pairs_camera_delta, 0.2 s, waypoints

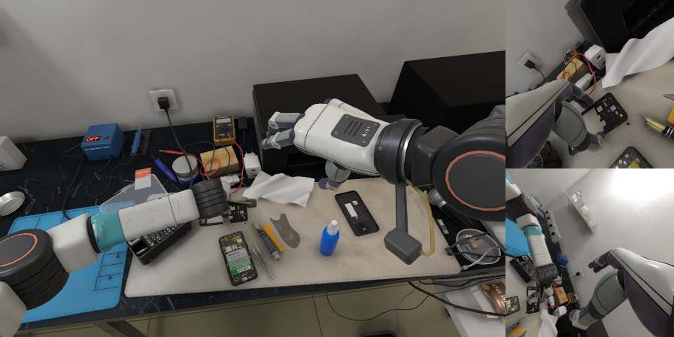R 63 -11 406, -21 23 95, -78 -62 -2, 86, tips 15 -3 122, 24 97 121, 6 98 123, -9 32 78, -19 32 71. L -74 115 804, 6 68 73, 10 73 -68, 59, tips 15 -11 122, 24 -85 123, 6 -85 123, -9 -32 79, -18 -32 70. Camera 687, -5 -67 -74

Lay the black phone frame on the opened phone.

R: position x=+0 y=+0 z=+0 grip=+1 thumb thumb_x=+0 thumb_y=+0 thumb_z=+0 index index_x=+0 index_y=+0 index_z=+0 middle middle_x=+0 middle_y=+0 middle_z=+0 ring ring_x=-1 ring_y=+0 ring_z=+0 little little_x=+1 little_y=+0 little_z=+0 | L: position x=+0 y=+2 z=+3 grip=+1 thumb thumb_x=+0 thumb_y=+0 thumb_z=+0 index index_x=+0 index_y=+0 index_z=+0 middle middle_x=+0 middle_y=+0 middle_z=+0 ring ring_x=+0 ring_y=+0 ring_z=-1 little little_x=+1 little_y=+0 little_z=+0
